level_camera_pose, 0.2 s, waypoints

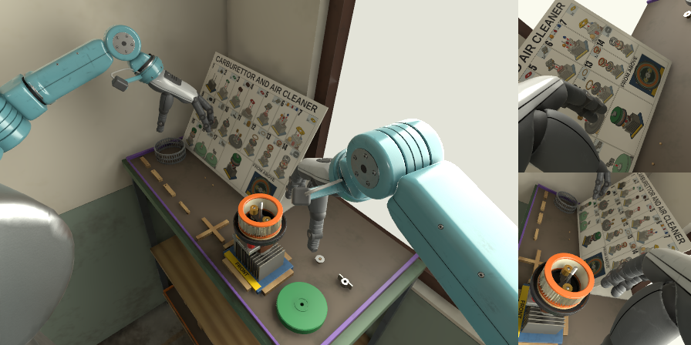R 85 382 354, -11 99 -1, -16 -1 99, 93, tips 15 -8 124, 24 101 126, 6 100 125. L -164 428 675, 0 100 0, -99 0 -14, 96, tips 15 10 124, 24 -104 125, 7 -103 125. Base. Camera 620, 2 64 77, 100 -4 0
R521596338489599499484499599093t500500500i500500500m500500500 L459607419500600500401500486096t500500500i500500500m500500500 B500500500

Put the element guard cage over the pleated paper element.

R529592329494600499484500599093 L452614428500600501406500466096
